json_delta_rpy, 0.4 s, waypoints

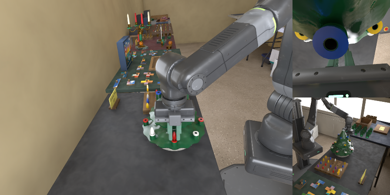R 415 267 102, 0 0 -100, -94 -34 0, 13. Base. Camera 300 649 478, 40 -77 -50, -90 -42 -9

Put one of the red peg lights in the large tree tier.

{"arm": {"position": {"x": -0.9, "y": -0.2, "z": -13.9}, "grip": 0.00}, "base": {"forward": 0.0, "left": -0.1, "turn_left": 0.0}}
